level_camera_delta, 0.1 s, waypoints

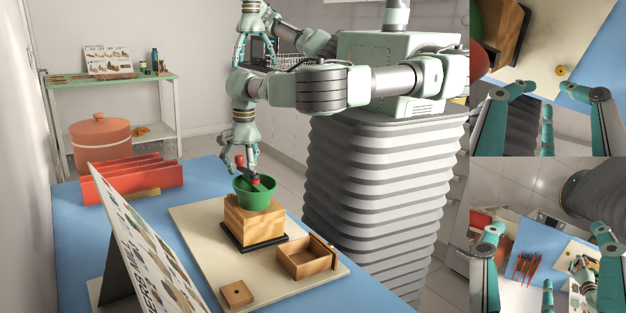R 52 136 1199, 0 100 0, 36 0 -93, 142, tips 0 -82 147, 71 41 147, -71 41 147. L 25 403 883, 0 100 -1, -99 1 17, 44, tips 0 30 146, 26 -15 146, -26 -15 146. Base. Camera 513, 0 38 93, 100 0 0

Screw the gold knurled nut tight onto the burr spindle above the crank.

R501500500500500500500 L467537510500500501501t500501500i500500500m500500500 B500500500
